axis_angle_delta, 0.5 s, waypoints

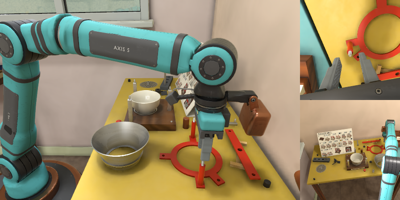R 216 -783 123, 0 0 -100, 88 48 0, 35. Base. Camera -187 -900 455, 74 51 -43, 56 -83 -2

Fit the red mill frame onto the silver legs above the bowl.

position: 0.1 -0.2 -8.8; rotation: -0.66 0.40 -0.63 0.2
base: 0.0 0.0 0.0
